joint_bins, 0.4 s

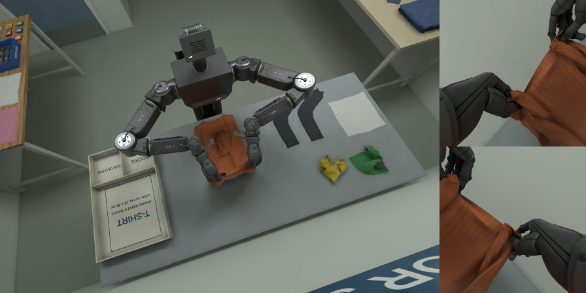R joints 96 48 -98 128 31 -67 82, 534 -87 240, 39 10 -92, 89 22 40, 0, tips 19 57 95, 16 67 105, 5 27 98, -11 48 102, -23 50 91. L joints 102 48 -105 128 30 -64 87, 534 90 241, 39 -10 -92, -89 22 -40, 2, tips 12 -31 104, 18 -46 106, 4 -46 107, -11 -39 103, -24 -40 92. Torso joints 713. Base. Camera 750 -72 1187, -35 5 -93, 30 95 -7

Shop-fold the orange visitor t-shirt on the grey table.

128 127 128 126 128 129 127 0 128 128 128 128 128 128 128 128 128 128 128 128 128 128 128 128 127 128 126 128 129 127 0 128 128 128 128 128 128 128 128 128 128 128 128 128 128 128 128 44 128 128
